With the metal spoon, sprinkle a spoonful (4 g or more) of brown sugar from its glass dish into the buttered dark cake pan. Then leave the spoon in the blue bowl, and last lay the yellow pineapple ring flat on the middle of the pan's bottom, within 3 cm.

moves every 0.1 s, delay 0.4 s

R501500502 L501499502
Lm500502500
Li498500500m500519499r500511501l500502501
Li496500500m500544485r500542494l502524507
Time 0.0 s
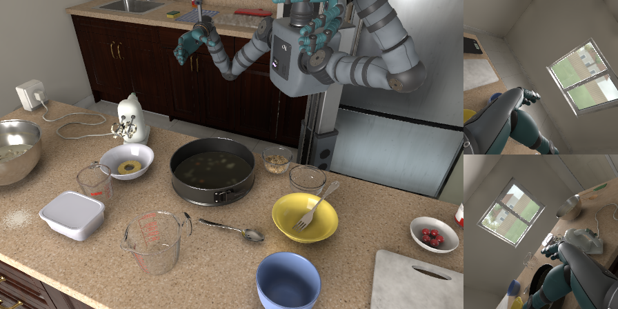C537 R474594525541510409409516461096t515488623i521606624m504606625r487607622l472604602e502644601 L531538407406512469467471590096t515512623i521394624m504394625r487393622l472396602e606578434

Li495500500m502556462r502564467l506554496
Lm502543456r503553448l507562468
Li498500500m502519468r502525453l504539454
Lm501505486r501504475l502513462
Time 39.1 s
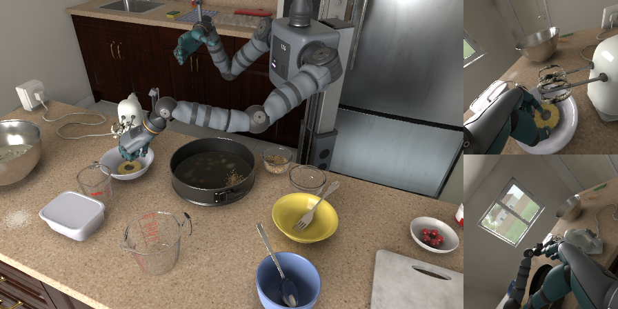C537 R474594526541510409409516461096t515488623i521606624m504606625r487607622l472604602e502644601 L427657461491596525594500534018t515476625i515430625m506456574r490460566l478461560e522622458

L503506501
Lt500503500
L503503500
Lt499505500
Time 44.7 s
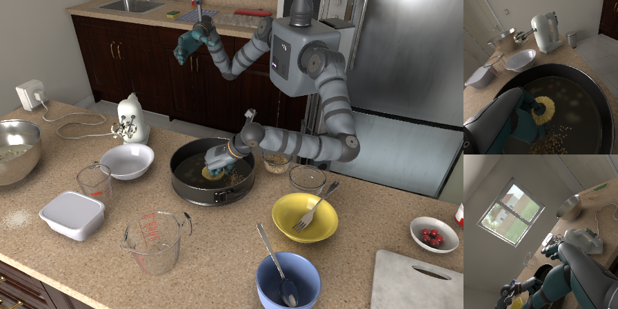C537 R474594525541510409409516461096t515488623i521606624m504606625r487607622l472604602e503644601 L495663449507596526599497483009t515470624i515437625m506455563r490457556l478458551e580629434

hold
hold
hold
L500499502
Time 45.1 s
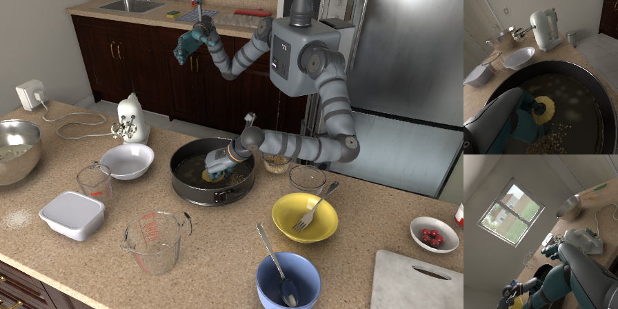C537 R474594525541510409409516461096t515488623i521606624m504606625r487607622l472604602e503644601 L495665449507596526599497483008t515470624i515436625m506456565r490457557l478459552e580630434

hold
hold
hold
hold
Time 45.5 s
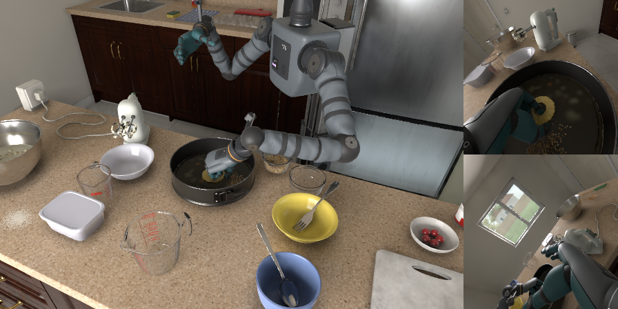C537 R474594525541510409409516461096t515488623i521606624m504606625r487607622l472604602e503644601 L495665449507596526599497483008t515470624i515436625m506456565r490457557l478459552e580630434

hold
hold
hold
hold
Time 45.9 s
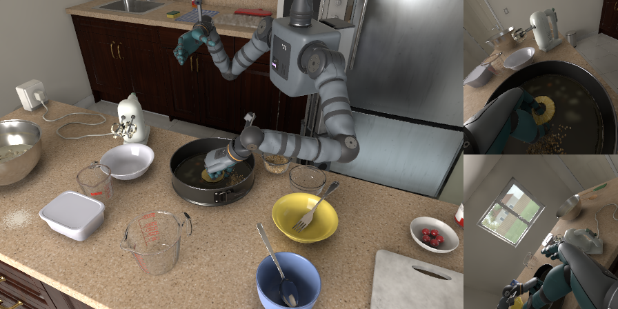C537 R474594525541510409409516461096t515488623i521606624m504606625r487607622l472604602e503644601 L495665449507596526599497483008t515470624i515436625m506456565r490457557l478459552e580630434

hold
hold
hold
hold
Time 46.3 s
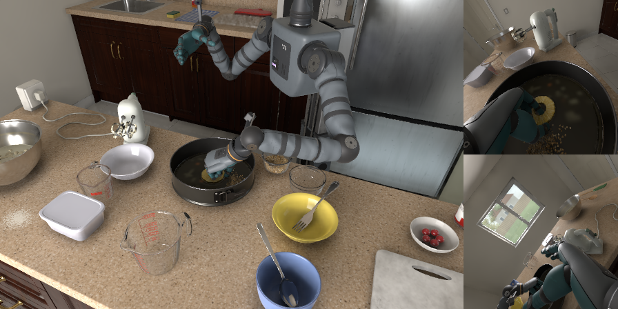C537 R474594525541510409409516461096t515488623i521606624m504606625r487607622l472604602e503644601 L495665449507596526599497483008t515470624i515436625m506456565r490457557l478459552e580630434

hold
Lt500495499m500500501r500501501l500500501
Lt500498499i501503499m500500502r500501502l500500502
Lt500503500i500497500m500500505r500502506l500501503
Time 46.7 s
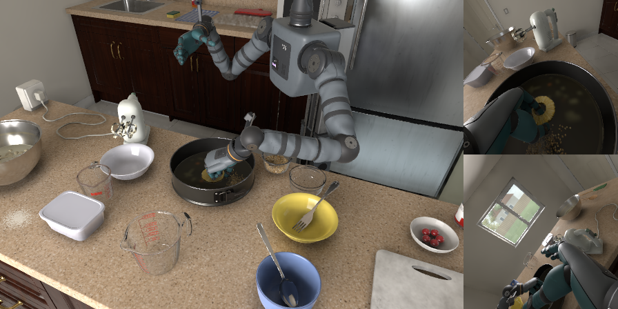C537 R474594525541510409409516461096t515488623i521606624m504606625r487607622l472604602e503644601 L495665449507596526599497483008t515470624i515436625m506456565r490457557l478459552e580630434

Lt500505500i500495500r500502505l501502506
Lt499505500i499495500r500501503
Lt500504500m500501504r500500502
L501498501t500503500i500498500m500501504r500500502l500500502
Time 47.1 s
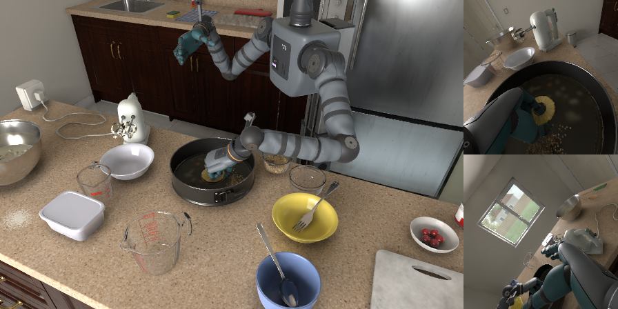C537 R474594525541510409409516461096t515488623i521606624m504606625r487607622l472604602e503644601 L495665449507596526599497483009t515470624i516436625m507456566r490458559l478459553e580630434

L501495501
L501488501i500499500r500500502
L501478501499500501500m500499501
L502469501498500503500
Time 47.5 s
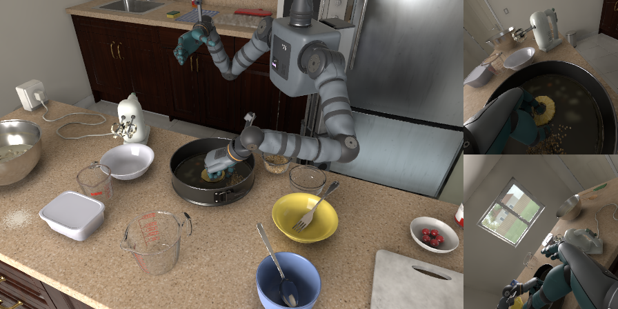C537 R474594525541510409409516461096t515488623i521606624m504606625r487607622l472604602e503644601 L495665449507596526599497483016t515475624i515431625m507457571r490460563l479461559e580630434

L502462501498500504500
L504458502497500505500
L506457503497500506500
L509458505497500506500
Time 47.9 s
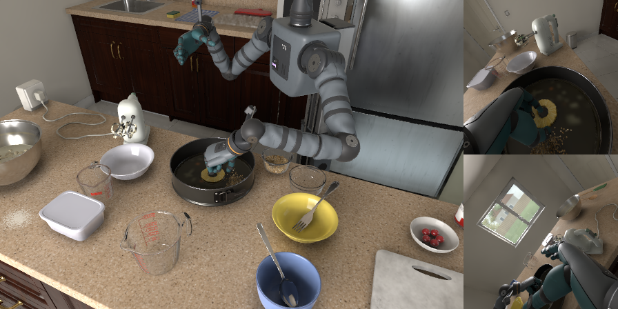C537 R474594525541510409409516461096t515488623i521606624m504606625r487607622l472604602e503644601 L495658449506597525599498483018t515477624i515430625m507457574r490460566l479461560e580628433

L512459507496500507500
L513465507497500506500
L510475506498500504500
L506485504
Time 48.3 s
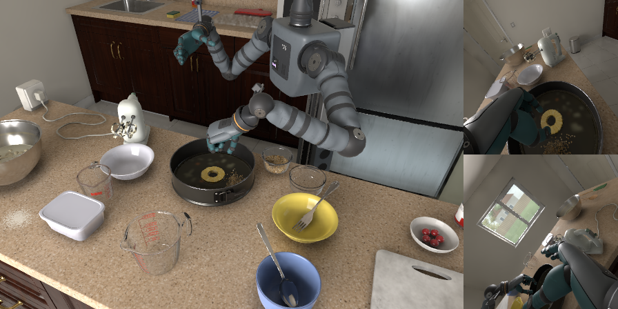C537 R474594525541510409409516461096t515488623i521606624m504606625r487607622l472604602e503644601 L497640450498598520598506483019t515477624i515429625m507456574r490460566l479461560e581622430

L503493502500500501500
hold
hold
hold
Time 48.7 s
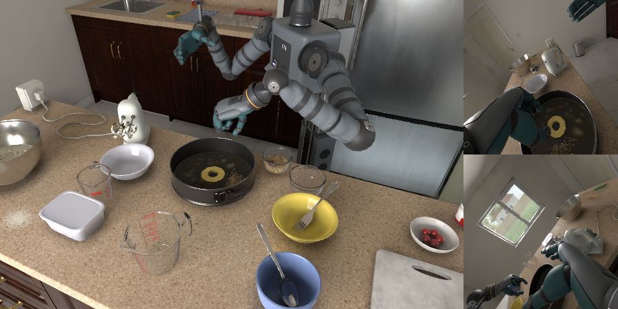C537 R475594525541510409409516461096t515488623i521606624m504606625r487607622l472604602e503644601 L501626452490598515598513483019t515477624i515429625m507456574r490460566l479461560e585616428

hold
hold
hold
hold
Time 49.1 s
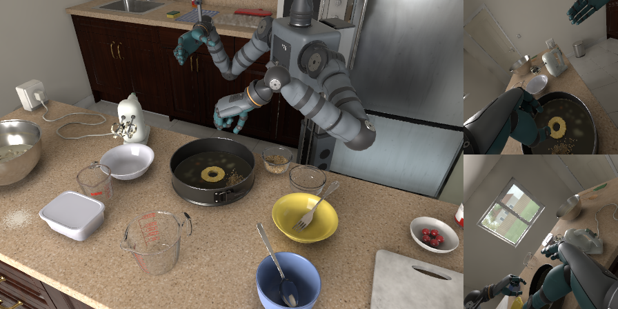C537 R474594525541510409409516461096t515488623i521606624m504606625r487607622l472604602e503644601 L501625452489598516598513483019t515477624i515429625m507456574r490460566l479461560e585615428

hold
hold
hold
hold
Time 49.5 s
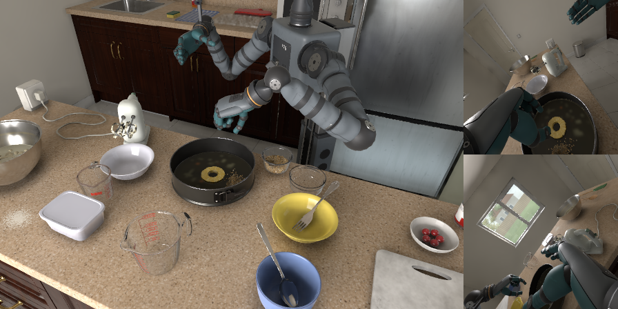C537 R474594525541510409409516461096t515488623i521606624m504606625r487607622l472604602e503644601 L501625452489598516598513483019t515477624i515429625m507456574r490460566l479461560e585615428

hold
hold
hold
hold
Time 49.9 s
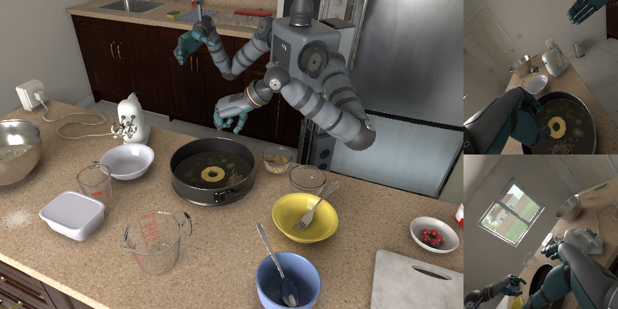C537 R474594525541510409409516461096t515488623i521606624m504606625r487607622l472604602e503644601 L501625452489598516598513483019t515477624i515429625m507456574r490460566l479461560e585615428

hold
hold
hold
hold
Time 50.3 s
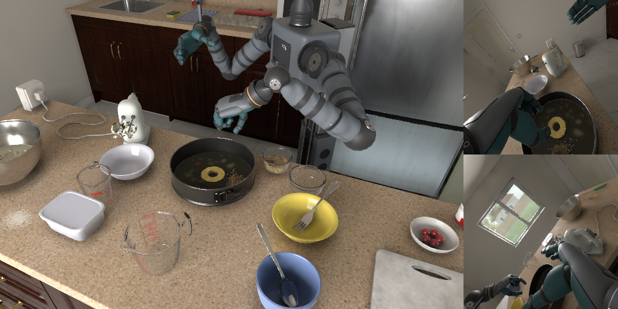C537 R474594525541510409409516461096t515488623i521606624m504606625r487607622l472604602e503644601 L501625452489598516598513483019t515477624i515429625m507456574r490460566l479461560e585615428

done
